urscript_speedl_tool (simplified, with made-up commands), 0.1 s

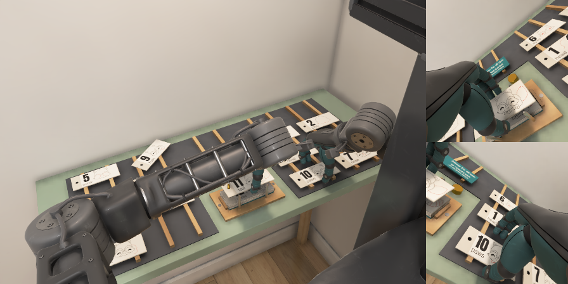R 217 615 631, -1 100 2, -41 -2 91, 61, tips 15 8 124, 24 84 125, 7 85 125, -10 40 66. L 44 591 578, -4 100 1, 39 3 -92, 48, tips 15 -14 124, 23 -77 125, 6 -76 125, -10 -40 64. Base. Camera 1469, -4 63 77, 100 6 0

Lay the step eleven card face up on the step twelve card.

right: speedl(in_tool([-0.004, 0.006, 0.024, 0.00, 0.00, 0.00]), a=5)
right: rq_move(92)
right: set_thumb([0.000, 0.000, 0.000])
right: set_index([0.000, 0.000, 0.000])
right: set_middle([0.000, 0.000, 0.000])
right: set_ring([0.000, 0.000, 0.000])
left: speedl(in_tool([0.004, -0.001, 0.071, 0.00, 0.00, 0.00]), a=5)
left: rq_move(137)
left: set_thumb([0.000, 0.000, 0.000])
left: set_index([0.000, 0.000, 0.000])
left: set_middle([0.000, 0.000, 0.000])
left: set_ring([0.000, 0.000, 0.000])
set_base([0.000, 0.000, 0.00])
